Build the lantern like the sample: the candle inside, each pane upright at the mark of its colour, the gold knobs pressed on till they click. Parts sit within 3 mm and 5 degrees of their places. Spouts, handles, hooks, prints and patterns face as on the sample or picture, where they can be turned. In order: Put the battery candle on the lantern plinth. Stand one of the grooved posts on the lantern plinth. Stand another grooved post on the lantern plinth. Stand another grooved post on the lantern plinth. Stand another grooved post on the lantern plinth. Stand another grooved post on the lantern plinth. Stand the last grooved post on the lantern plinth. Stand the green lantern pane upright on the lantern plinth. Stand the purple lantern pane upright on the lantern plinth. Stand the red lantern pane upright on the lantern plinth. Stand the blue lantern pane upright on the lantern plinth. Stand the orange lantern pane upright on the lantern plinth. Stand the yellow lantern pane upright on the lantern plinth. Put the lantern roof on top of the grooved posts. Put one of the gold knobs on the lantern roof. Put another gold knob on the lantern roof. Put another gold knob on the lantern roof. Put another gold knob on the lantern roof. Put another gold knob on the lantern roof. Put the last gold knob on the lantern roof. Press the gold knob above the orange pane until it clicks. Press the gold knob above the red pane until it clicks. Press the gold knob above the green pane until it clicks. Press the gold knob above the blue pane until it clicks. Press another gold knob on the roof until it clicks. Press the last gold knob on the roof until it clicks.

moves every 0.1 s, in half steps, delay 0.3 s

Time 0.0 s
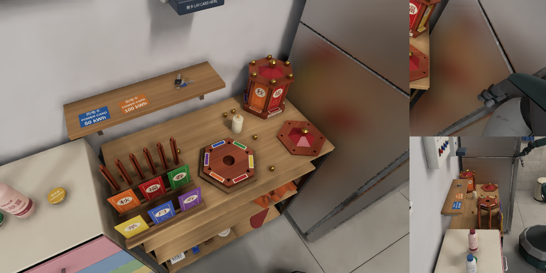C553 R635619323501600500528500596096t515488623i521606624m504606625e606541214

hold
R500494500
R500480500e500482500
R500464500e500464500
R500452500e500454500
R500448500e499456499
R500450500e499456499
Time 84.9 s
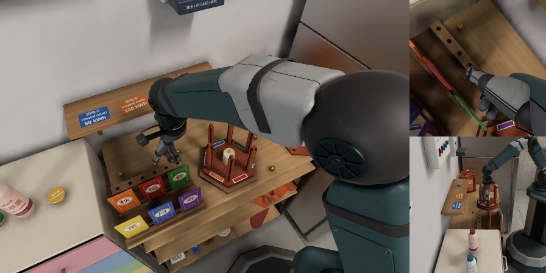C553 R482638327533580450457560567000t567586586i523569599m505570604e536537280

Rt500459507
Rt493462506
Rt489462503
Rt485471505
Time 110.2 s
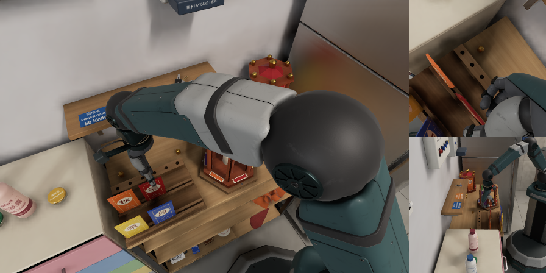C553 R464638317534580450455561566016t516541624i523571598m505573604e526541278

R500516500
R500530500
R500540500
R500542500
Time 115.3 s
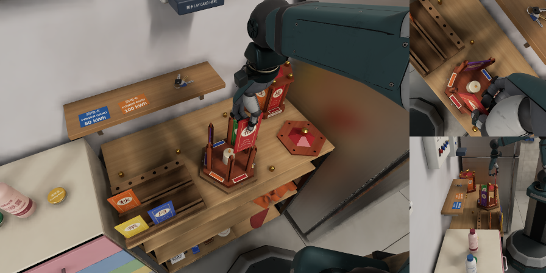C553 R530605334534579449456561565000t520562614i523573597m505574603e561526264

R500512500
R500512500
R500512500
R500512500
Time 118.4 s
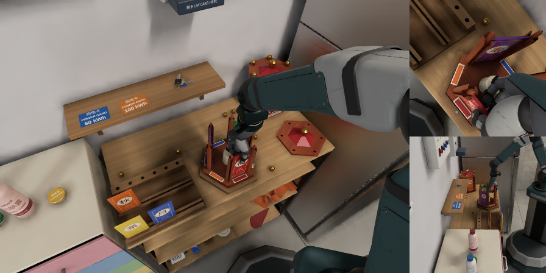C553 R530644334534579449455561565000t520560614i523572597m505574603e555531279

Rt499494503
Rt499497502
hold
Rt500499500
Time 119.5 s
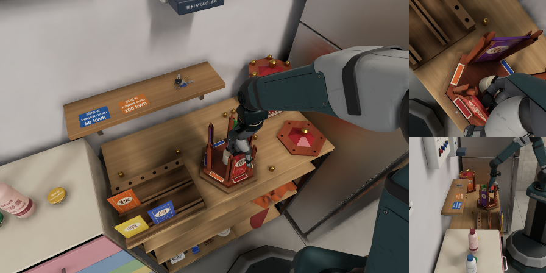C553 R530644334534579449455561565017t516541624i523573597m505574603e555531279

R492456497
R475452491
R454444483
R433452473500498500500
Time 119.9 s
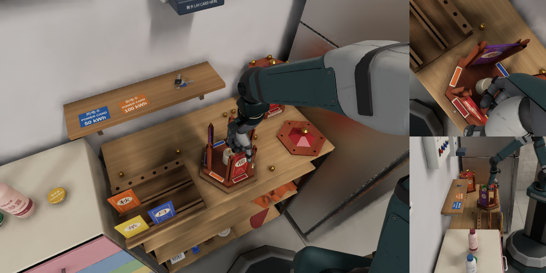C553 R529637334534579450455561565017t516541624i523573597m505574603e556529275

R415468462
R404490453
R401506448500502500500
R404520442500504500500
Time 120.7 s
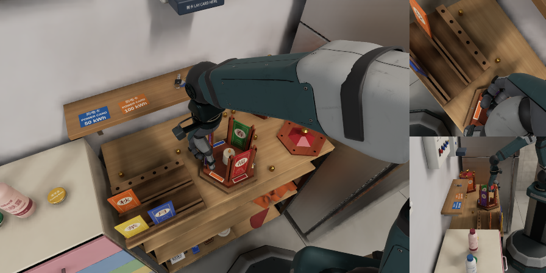C553 R501626321535579450455561565017t516541624i523573597m505574603e550529269

R424538434500498500500
R441532446501496501500
R459524462501496501500
R479514481
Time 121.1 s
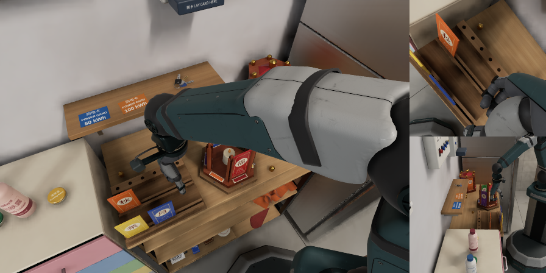C553 R482633307534580450456561566017t516541624i523573597m505574603e542531269

hold
hold
hold
R500514500
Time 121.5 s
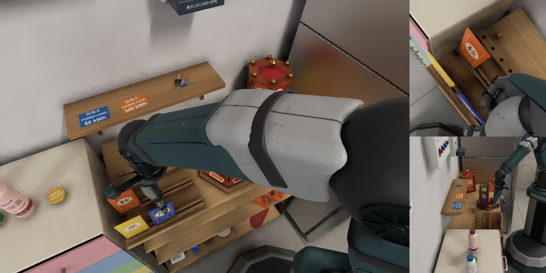C553 R473638299535580451454560565017t516541624i523573597m505574603e536533268

R500530500
R500540500
R500540500
R500536500
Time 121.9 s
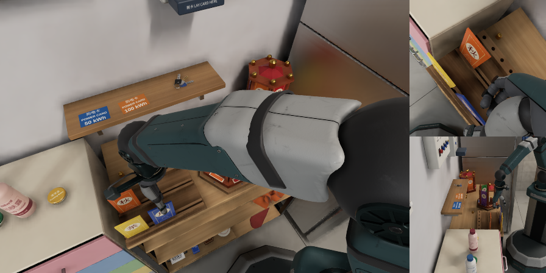C553 R473639299535580451454560565017t516541624i523573597m505574603e535533268

R500530500
R500518500
hold
hold
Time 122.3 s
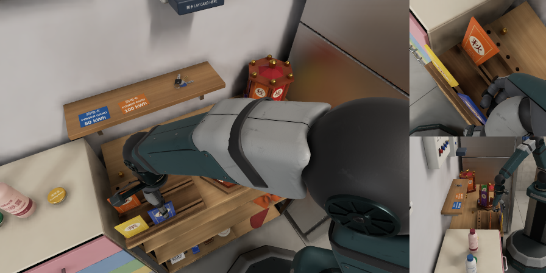C553 R473647299535580451454560565017t516541624i523573597m505574603e532535270

hold
Rt502512495
hold
Rt502512495
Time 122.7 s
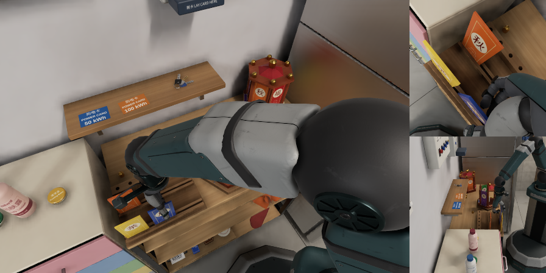C553 R473650299535580451454560565017t516541624i523573597m505574603e531536271

Rt503511494
Rt503511493
Rt503511493
Rt502510492
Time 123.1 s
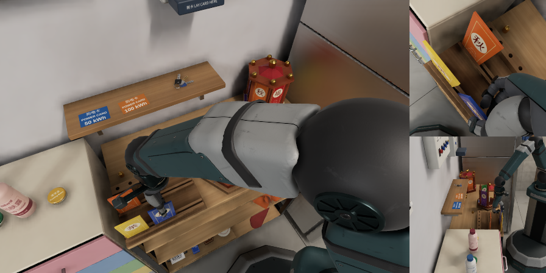C553 R473650299535580451454560565004t518554618i523573597m505574603e531536271

Rt502510492
Ri500499500m500499500
hold
hold
R500480500
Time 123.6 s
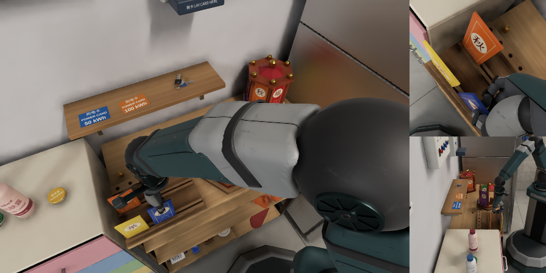C553 R473650299535580451454560565000t520563613i523574597m505575603e531536271

R501460501
R504454504
R508458509
R516448520
R527434532499502499500
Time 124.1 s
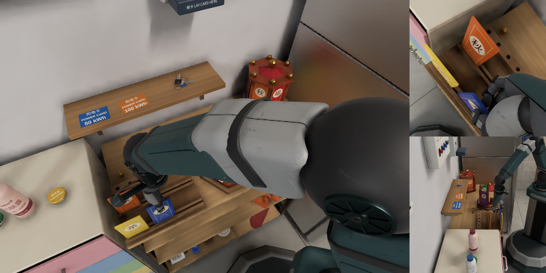C553 R473646299534580451454560565000t520563613i523574597m505575603e533535270

R538422544
R542418551
R547416555500498500500
R548420559499496499500
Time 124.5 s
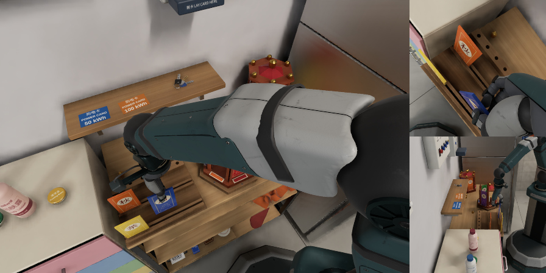C553 R476635303534580451454560566000t520563613i523574597m505575603e538532268

R549424564499496499500
R550430568499496499500
R555436572499496499500
R556444577
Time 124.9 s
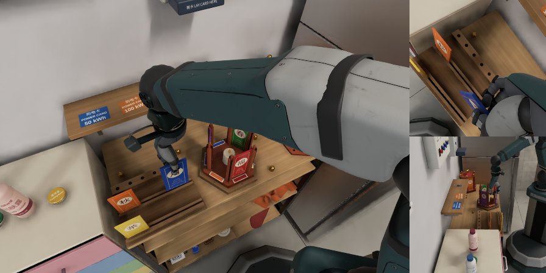C553 R486618314535580451454560565000t520563613i523574597m505575603e546529267

R554456584
R554466586
R555480591
R555492594499500499500
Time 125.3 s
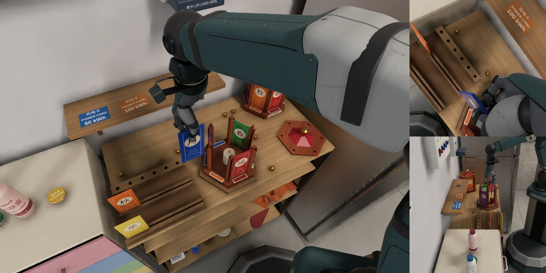C553 R497604329536579451453561564000t520563613i523574597m505575603e550529270

R550508593499502499500
R544518588500504500500
R533524567
R523522544500502500500
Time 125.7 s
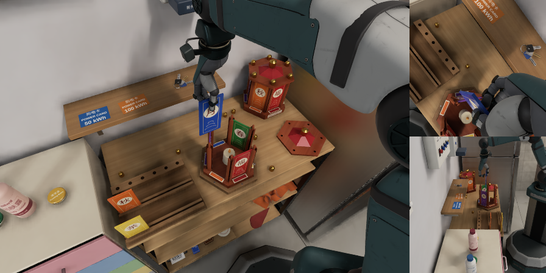C553 R509599348536579450453562563000t520563613i523574597m505575603e550532280

R509514521
hold
R500500500
hold
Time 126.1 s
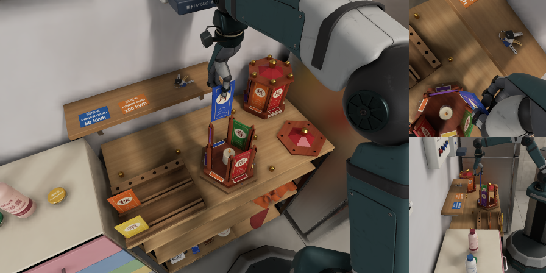C553 R516603362535578449455562564000t520563613i523574597m505575603e549538291

hold
R500504500
R499508499
R499512499499500499500
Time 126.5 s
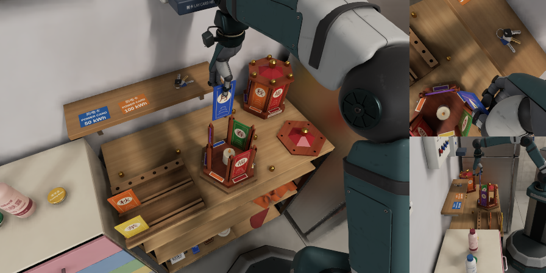C553 R517604363535578449455562564000t520563613i523574597m505575603e549538292

R499512501
R499512501499500499500
R500512500
R501512499
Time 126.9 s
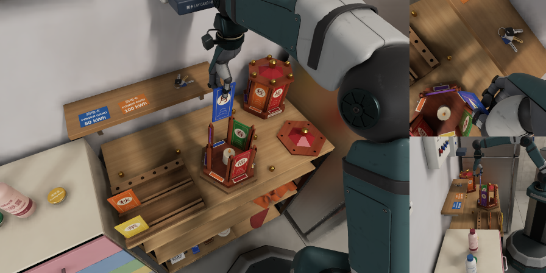C553 R517606363535578448455563564000t520563613i523574597m505575603e549539292

R500512500
R500512500
R500512500
R500510500
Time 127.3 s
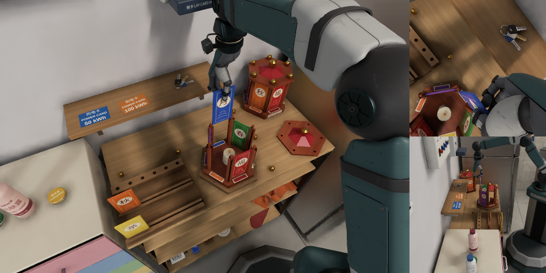C553 R517608363536578448455563563000t520563613i523574597m505575603e548539293

R500510500
R500512500
hold
hold
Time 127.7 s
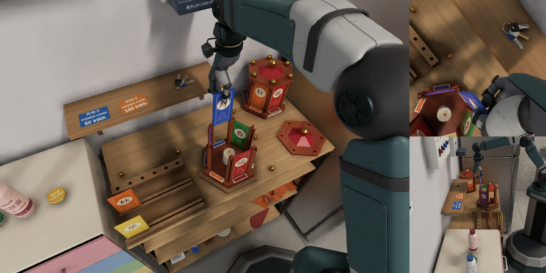C553 R517611363536578448455563563000t520563613i523574597m505575603e548539293

hold
R500524500
R500550500
R499568499
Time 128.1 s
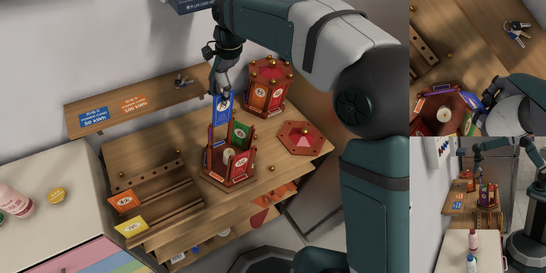C553 R517612363536578448455563563000t520563613i523574597m505575603e548539293

R499572499
R499576499
R500576500
R500572500
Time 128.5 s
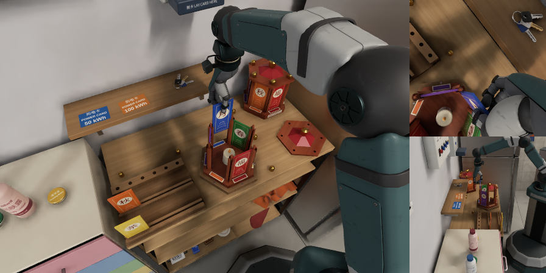C553 R516623363536578448455563563000t520563613i523574597m505575603e548541295

R500564500
R500548500
R500530500
R500514500
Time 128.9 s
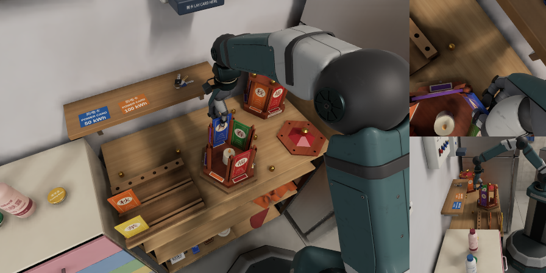C553 R516638363536577448455563563000t520563613i523574597m505575603e546544298

hold
hold
hold
Rt498489506i500499500m500499500
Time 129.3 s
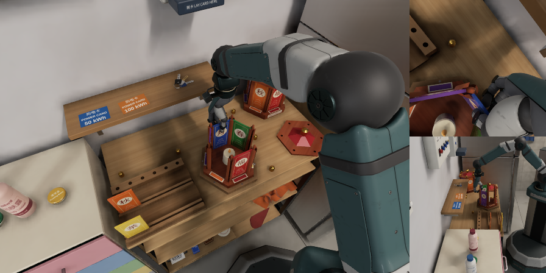C553 R516644363536578448455563563000t520563613i523574597m505575603e545546301

Rm500499500
Rt498489506
Rt497488505i500501500m500501500
Rt498491504
Rt498493503
Rt499496502
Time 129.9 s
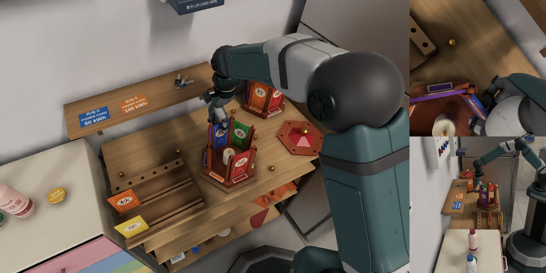C553 R516644363535578448455563563006t519553618i523573597m505574603e545546301

hold
hold
R499500501
R497494503
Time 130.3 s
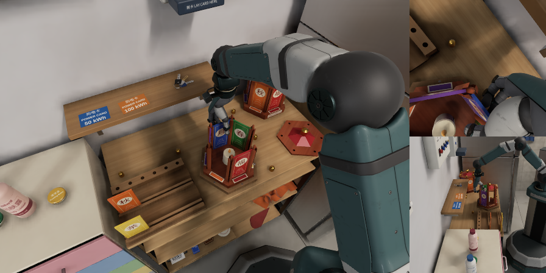C553 R516644363536578448455563563017t516542623i523574597m505575603e545546301

R497476503
R499454501
R494442497
R487440493
R468444481
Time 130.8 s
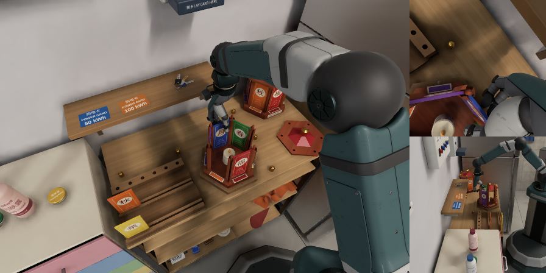C553 R516640364536578448455563563017t516542623i523574597m505575603e545546300

R447452467
R428462453500498500500
R417474447
R412482442500500500500
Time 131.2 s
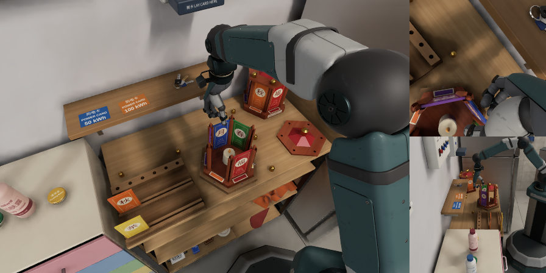C553 R511628361536578448455563564017t516542623i523574597m505575603e545542296

R411488438503502500500
R413494437503506500500
R414498435501506501500
R416502434501506501500
